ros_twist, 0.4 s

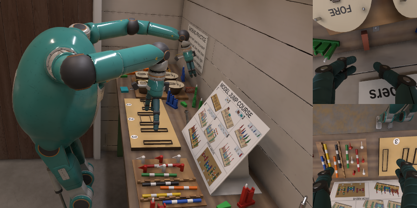R 332 -362 202, 0 0 -100, 0 100 0, 126, tips 0 -75 146, 12 74 147, -12 74 147. L 686 324 135, 38 -1 -92, 22 97 8, 35, tips 0 26 145, 12 -26 147, -12 -26 147. Base. Camera 155 -1269 685, 18 89 -42, 98 -16 9

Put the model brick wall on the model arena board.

right_twist: {linear: {x: 0.000, y: 0.000, z: 0.000}, angular: {x: 0.00, y: 0.00, z: 0.00}}
right_gripper: {position: 0.126}
right_thumb: {thumb_x: 0.000, thumb_y: 0.000, thumb_z: 0.000}
right_index: {index_x: 0.000, index_y: 0.000, index_z: 0.000}
right_middle: {middle_x: 0.000, middle_y: 0.000, middle_z: 0.000}
left_twist: {linear: {x: 0.013, y: 0.006, z: -0.140}, angular: {x: -0.20, y: -0.05, z: 0.46}}
left_gripper: {position: 0.036}
left_thumb: {thumb_x: 0.000, thumb_y: 0.000, thumb_z: 0.000}
left_index: {index_x: 0.000, index_y: 0.000, index_z: 0.000}
left_middle: {middle_x: 0.000, middle_y: 0.000, middle_z: 0.000}
cmd_vel: {linear: {x: 0.000, y: 0.000}, angular: {z: 0.000}}
